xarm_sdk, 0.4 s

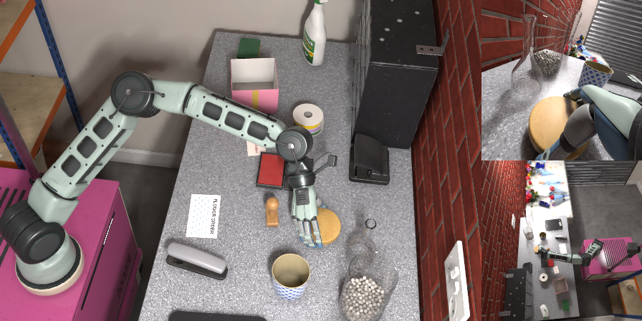R 1013 -9 924, 45 -9 -89, -9 -99 6, 81, tips 14 -15 101, 19 96 101, 3 93 102, -11 90 102, -23 84 88. Camera 928 -736 2094, -9 61 -79, 99 15 -1
arm.set_servo_cartesian([1012.9, -8.7, 923.6, 176.5, -27.0, -3.5])
arm.set_gripper_position(850)
arm.move_thumb(14.1, -15.0, 100.8)
arm.move_index(18.7, 96.3, 101.2)
arm.move_middle(3.2, 93.4, 102.3)
arm.move_ring(-10.5, 89.5, 101.9)
arm.move_little(-22.8, 83.8, 87.9)

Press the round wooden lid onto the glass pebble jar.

arm.set_servo_cartesian([1014.1, -9.4, 934.6, 176.8, -26.9, -3.6])
arm.set_gripper_position(834)
arm.move_thumb(12.1, -5.6, 102.8)
arm.move_index(16.7, 81.2, 106.2)
arm.move_middle(3.2, 91.6, 102.8)
arm.move_ring(-9.6, 85.2, 103.1)
arm.move_little(-23.1, 86.1, 86.2)
